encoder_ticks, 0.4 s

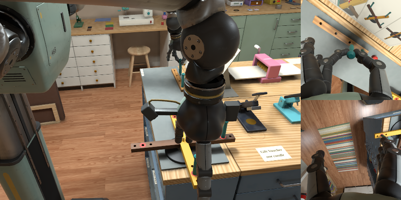R joints 146 53 -143 109 -76 26 44, 483 -380 1204, 0 -1 -100, 0 100 -1, 126, tips 0 -75 145, 23 74 147, 0 74 147, -23 74 147. L joints 101 64 -120 84 -62 -5 -125, 575 531 1011, 21 15 -97, 59 -81 0, 6, tips 0 14 143, 23 -86 141, 0 -10 146, -23 -80 145. Torso joints 869. Base. Camera 401 -687 1544, 0 84 -54, 100 -1 -2
3705,2648,418,3288,1183,2347,2552,126,0,-75,145,23,74,147,0,74,147,-23,74,147,3201,2778,681,2999,1340,1987,630,6,0,14,143,23,-86,141,0,-10,146,-23,-80,145,869,0,0,2048

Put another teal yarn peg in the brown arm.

3706,2647,418,3285,1181,2349,2551,126,0,-75,145,23,74,147,0,74,147,-23,74,147,3282,2813,715,3187,1237,1962,670,0,0,-15,127,23,-80,144,0,33,113,-23,-78,145,867,0,0,2048
